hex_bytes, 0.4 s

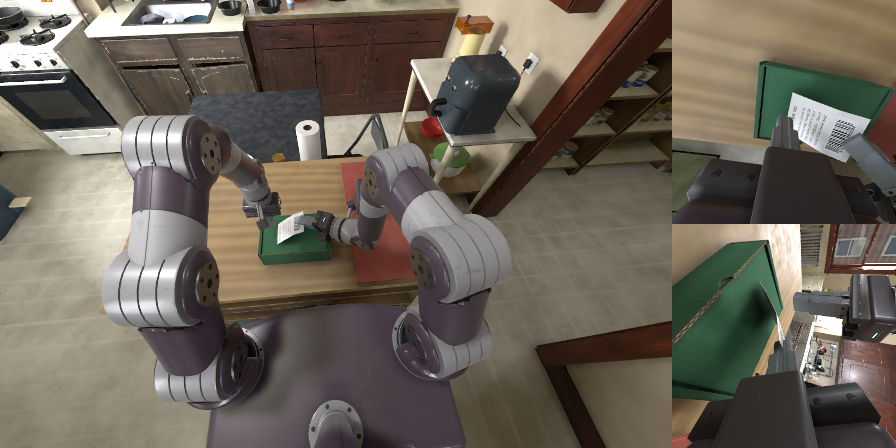R -101 662 424, -83 36 43, -42 -91 -3, 0. L -203 666 419, 2 100 1, 100 -2 8, 0. Base. Head -6 58. Camera 1711, 0 85 53, 100 0 0

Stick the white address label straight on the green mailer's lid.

7FF71280E800800800FFF7E089BA428407EC7F8FFF800800800800800
